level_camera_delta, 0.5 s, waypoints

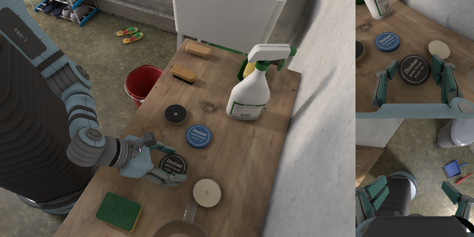R -700 630 -22, 0 100 0, -94 0 -34, 120. L -16 585 219, 74 67 9, 22 -12 -97, 76. Camera 1448, -1 85 52, 100 1 0

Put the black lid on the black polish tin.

R500500500500500500500 L502485631503490489490
